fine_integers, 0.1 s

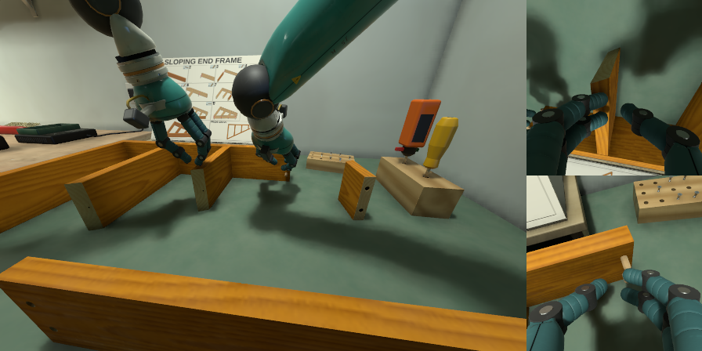R 638 -43 72, 67 -23 -71, -38 -93 -6, 15, tips 0 -16 146, 12 17 146, -12 14 146. L 547 149 119, 30 -17 -94, 16 98 -13, 13, tips 0 16 145, 12 -15 147, -12 -14 146. Base. Head 0 25. Camera 195 1 236, 91 0 -42, 0 -100 0
63754,-4305,7191,27593,-5730,11608,1470,0,-1598,14579,1151,1733,14608,-1152,1430,14616,54672,14886,11908,1925,28077,-2228,1312,0,1564,14543,1151,-1502,14692,-1152,-1413,14648,0,0,0,-1,4346

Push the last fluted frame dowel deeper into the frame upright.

65430,-4926,7298,27572,-5592,11798,1195,0,-1657,14579,1151,1120,14801,-1152,1399,14596,54676,14794,10803,1986,28185,-2101,2225,0,1589,14551,1151,-3211,15093,-1151,-1406,14672,2,-1,0,-2,4343
